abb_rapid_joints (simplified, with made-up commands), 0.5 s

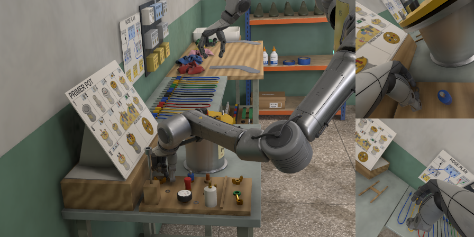R joints 71 95 -72 114 -105 52 -136, 562 -372 302, 1 0 -100, 100 1 1, 44, tips 14 20 134, 26 81 135, 7 81 136, -11 44 71. L joints 34 39 -41 92 61 -56 -16, 662 192 20, 0 0 -100, -58 82 0, 6, tips 17 -35 122, 19 -66 124, 6 -47 80, -11 -44 71. Torso joints 812. Base. Camera 365 1463 687, 18 -92 -34, -98 -17 -6
T_ROB_R: MoveAbsJ [71.1,95.0,-71.6,113.8,-104.8,51.9,-136.0], v10, fine, tool0;
T_ROB_R: g_MoveTo 44.5;
T_ROB_R: Set_thumb [13.6,20.4,134.1];
T_ROB_R: Set_index [25.7,81.1,135.2];
T_ROB_R: Set_middle [6.6,81.1,135.6];
T_ROB_R: Set_ring [-10.8,43.8,70.9];
T_ROB_L: MoveAbsJ [33.6,39.3,-41.3,91.6,60.7,-56.1,-16.0], v10, fine, tool0;
T_ROB_L: g_MoveTo 5.9;
T_ROB_L: Set_thumb [17.1,-34.7,121.9];
T_ROB_L: Set_index [18.5,-66.5,123.5];
T_ROB_L: Set_middle [6.5,-47.1,79.9];
T_ROB_L: Set_ring [-10.7,-43.9,71.1];
Set_torso [811.7];
Set_base [0.0,0.0,0.0];

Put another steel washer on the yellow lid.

T_ROB_R: MoveAbsJ [71.1,95.0,-71.6,113.7,-104.8,52.0,-136.0], v10, fine, tool0;
T_ROB_R: Set_thumb [13.8,20.6,134.1];
T_ROB_R: Set_index [25.6,81.4,135.1];
T_ROB_R: Set_middle [6.6,81.2,135.6];
T_ROB_R: Set_ring [-10.8,43.7,70.6];
T_ROB_L: MoveAbsJ [33.6,39.3,-41.4,91.4,60.6,-56.1,-16.1], v10, fine, tool0;
T_ROB_L: g_MoveTo 0.3;
T_ROB_L: Set_thumb [18.6,-41.8,122.0];
T_ROB_L: Set_index [19.8,-59.1,123.3];
T_ROB_L: Set_middle [6.2,-46.6,79.7];
T_ROB_L: Set_ring [-10.7,-43.9,71.2];
Set_base [0.0,0.1,0.0];
